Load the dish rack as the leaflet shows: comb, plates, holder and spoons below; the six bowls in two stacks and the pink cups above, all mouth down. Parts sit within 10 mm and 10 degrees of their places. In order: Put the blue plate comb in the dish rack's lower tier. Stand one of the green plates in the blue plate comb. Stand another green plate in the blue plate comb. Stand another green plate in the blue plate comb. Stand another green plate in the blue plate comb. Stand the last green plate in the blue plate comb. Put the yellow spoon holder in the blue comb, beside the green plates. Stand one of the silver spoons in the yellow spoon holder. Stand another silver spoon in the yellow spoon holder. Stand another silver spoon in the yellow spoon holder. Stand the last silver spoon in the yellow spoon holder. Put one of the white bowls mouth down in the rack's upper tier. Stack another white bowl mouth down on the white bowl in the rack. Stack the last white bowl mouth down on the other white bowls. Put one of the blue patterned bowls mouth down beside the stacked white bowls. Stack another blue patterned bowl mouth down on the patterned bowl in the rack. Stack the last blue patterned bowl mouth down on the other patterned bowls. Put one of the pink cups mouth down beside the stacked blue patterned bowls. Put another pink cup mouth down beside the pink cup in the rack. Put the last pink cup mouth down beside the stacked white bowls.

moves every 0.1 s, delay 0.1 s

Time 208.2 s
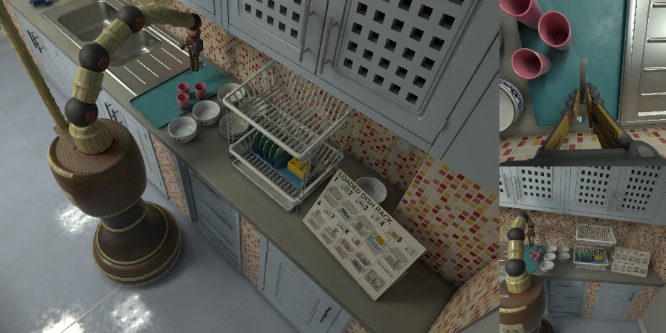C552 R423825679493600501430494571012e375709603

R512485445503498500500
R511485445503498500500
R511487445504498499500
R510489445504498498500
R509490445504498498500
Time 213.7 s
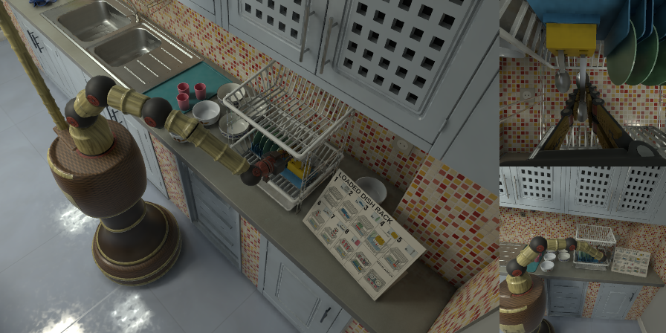C552 R549802510569526568429505570012e414734495

R498504499
R497509499
R496510498
R496505498
hold
hold
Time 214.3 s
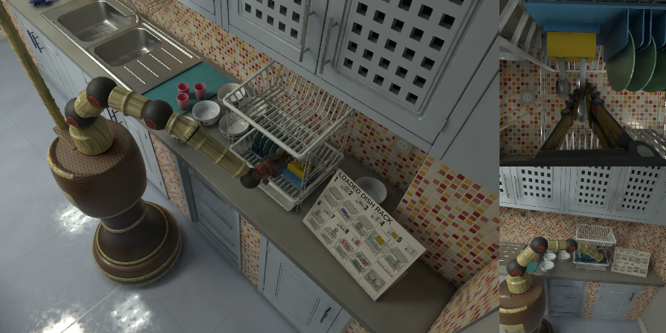C552 R548806510569526568429505570012e414736494

hold
hold
hold
hold
R498497499
hold
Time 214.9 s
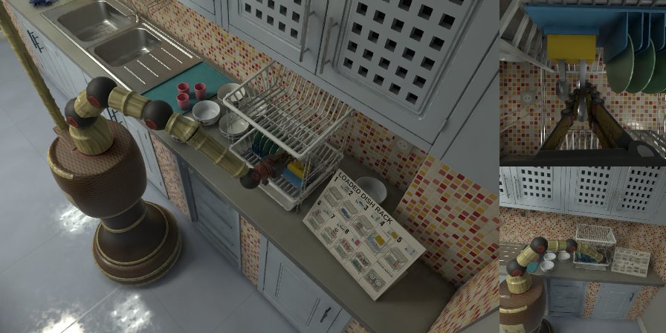C552 R548806509569526568429505570012e414736494

hold
R498497500
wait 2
R498505500
R498513500
R498518500
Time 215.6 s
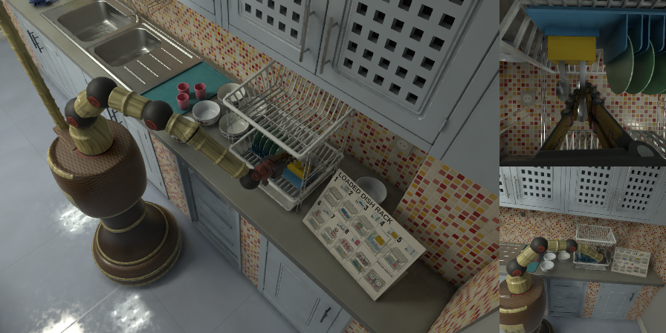C552 R548808509569526568429505570012e415737494

R498515500500500500526
R498508500
hold
hold
hold
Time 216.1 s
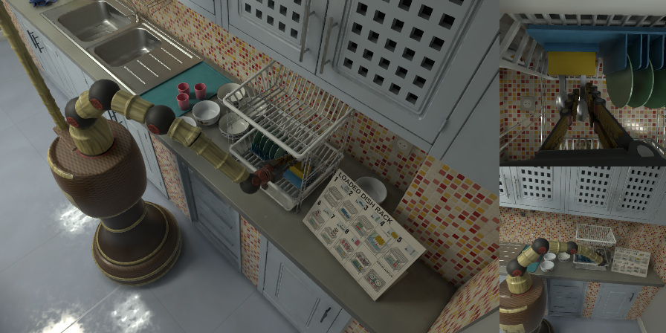C552 R548814509569526568429505570019e416742494

hold
hold
hold
hold
hold
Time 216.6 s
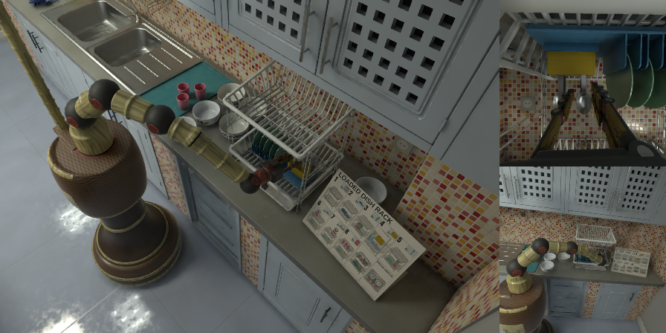C552 R548814509569526568429505570038e416742494

hold
R491493493
R484488486
R476479478
R471474475500500500517
R467474477
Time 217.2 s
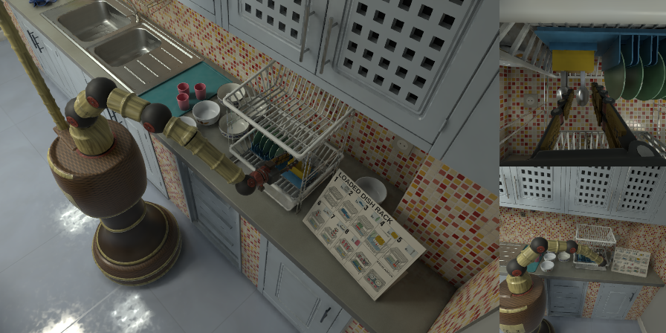C552 R544811505569526568429505570038e412736491

R464480487
R463492506500499502500
R461504524500500503500
R460513535500500503500
R459515538
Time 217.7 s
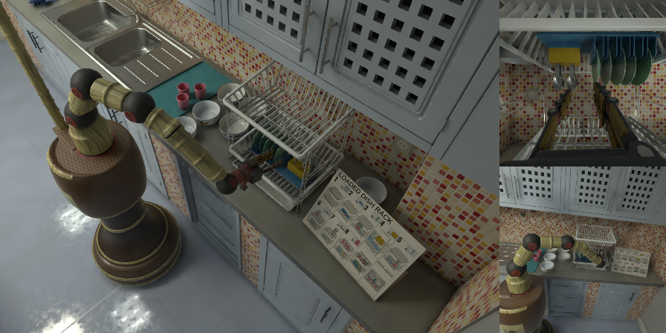C552 R524804501569527567430503571051e400722492

R459515537500499502500
R460515535500500503500
R467511530
R475508523500499502500
R486504512
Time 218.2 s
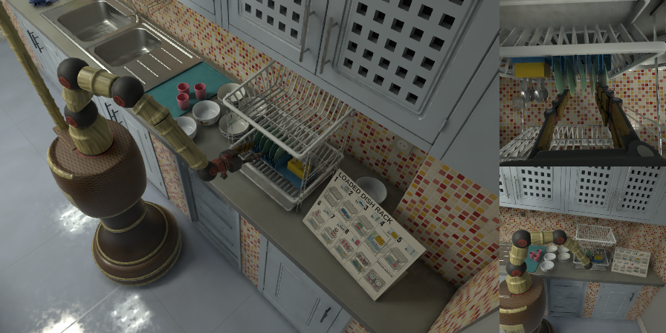C552 R504812520569530566431501572055e391714501

Re506499498
hold
hold
R503500506
R507502513
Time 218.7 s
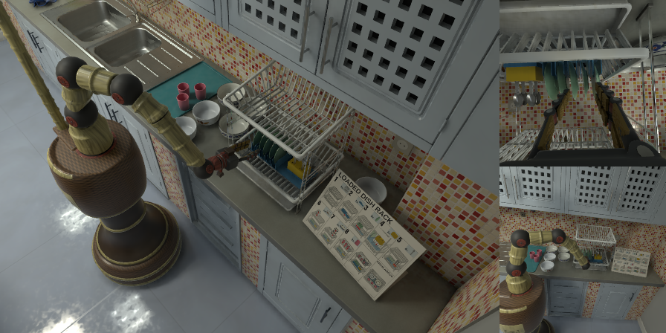C552 R501814523568531567430500571055e391713502

R510503515
R509503512
R505501508
R502499504
R501497502
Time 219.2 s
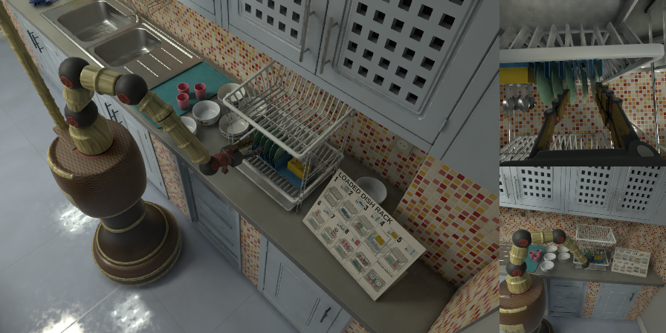C552 R506816529568531567430500571055e394716504

hold
R500497502
R500497502
R501496502
R500496502
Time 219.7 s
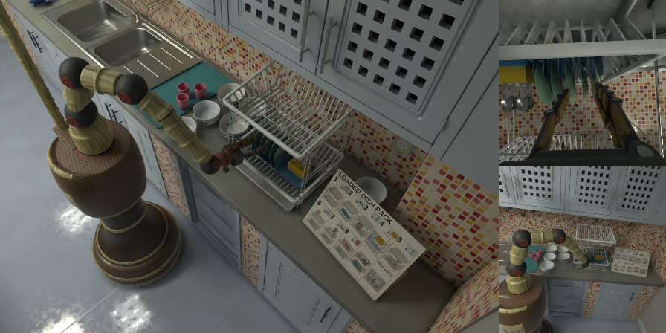C552 R507816530568531567430500571055e394716505

hold
R498497500
R492497494
R486495488
R482494484
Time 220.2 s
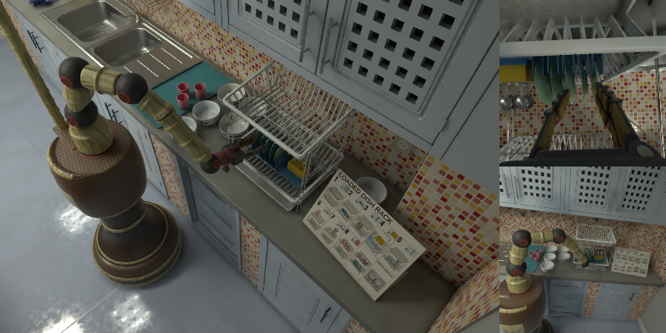C552 R507815530568531567430500571055e394715505

R483494485
R489497491
hold
hold
hold
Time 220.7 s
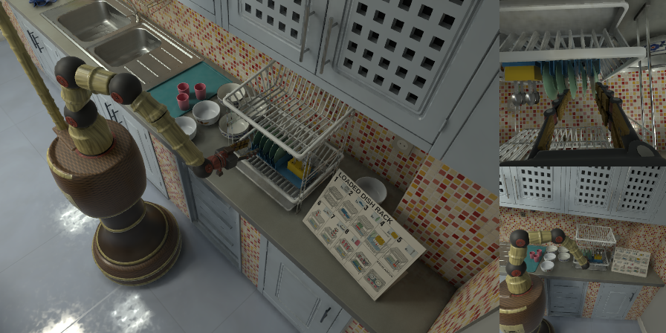C552 R500814524568531567430500571055e390713502

R501504502499495502500
R504510503497491503500
R507515503495489504500
R507514503495489504500
R505508503496493503500
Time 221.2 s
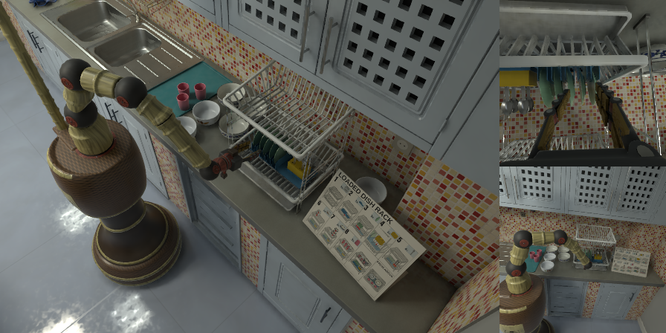C552 R503818525559536572423500563055e395717500

R503502503498497501500
R501498504
R501498503
R501498502
R501499502
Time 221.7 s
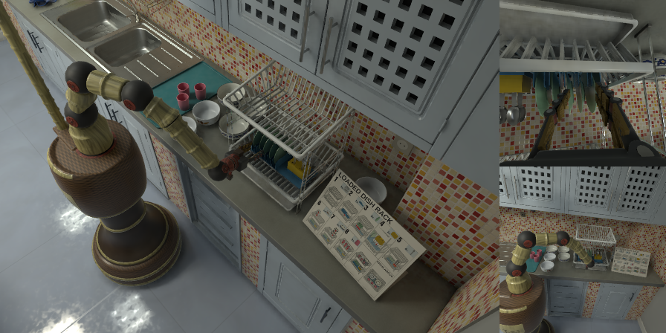C552 R505821527553540575418500558055e399719500

R501498502
R501498502
R500498502
hold
hold
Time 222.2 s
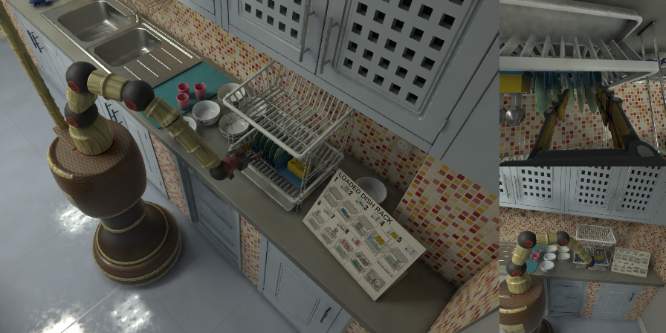C552 R506821527553540574419500558055e400720501

hold
hold
R497497498
R495496495
R492493491
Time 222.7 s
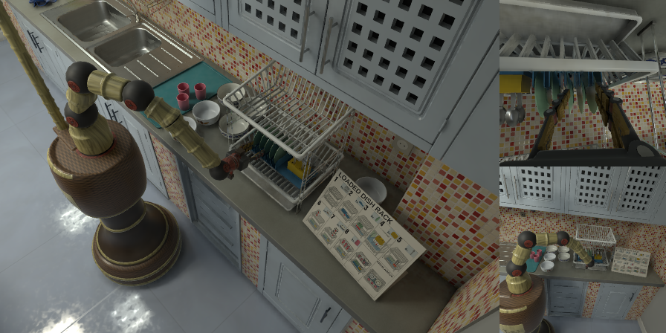C552 R506821527553540574419500558055e399720501

R489490487
R488489485
R488490486
R492494491
hold
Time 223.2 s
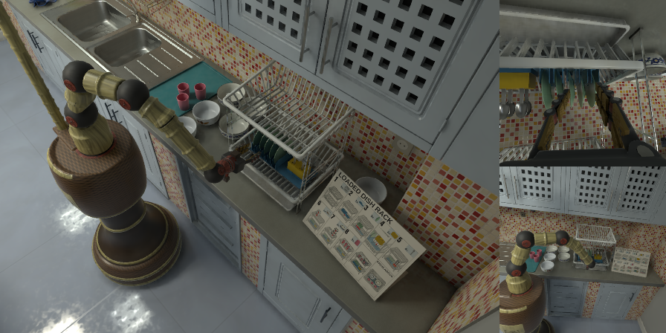C552 R501818521553540574419500558055e396716498

hold
hold
hold
hold
R492492492
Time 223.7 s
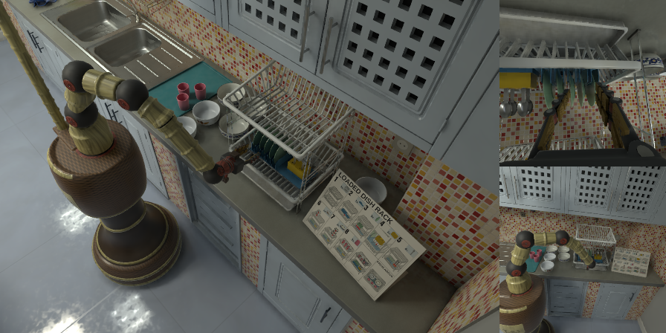C552 R501817520553541574419500558055e396716498

R485486484500500500473
R474484483498500503500
R465487490496501506500
R458492505494502509500
R453498518491502512500
